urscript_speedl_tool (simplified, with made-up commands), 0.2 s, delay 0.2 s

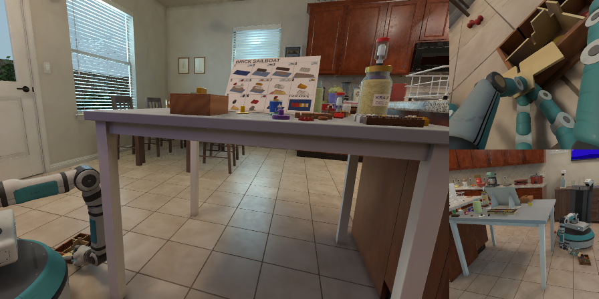R -786 840 1094, -82 34 46, 30 94 -17, 0, tips 0 -7 145, 101 -33 139, 5 6 147, -6 6 147, -101 -33 139. Base. Camera 888, 1 21 98, 100 -3 0

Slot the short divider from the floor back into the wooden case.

speedl(in_tool([0.001, -0.020, -0.007, 0.00, 0.00, 0.00]), a=5)
rq_move(221)
set_thumb([0.000, 0.000, 0.000])
set_index([0.007, 0.002, -0.006])
set_middle([0.000, 0.000, 0.000])
set_ring([0.000, 0.000, 0.000])
set_little([-0.008, 0.000, -0.003])
set_base([0.000, 0.000, 0.00])
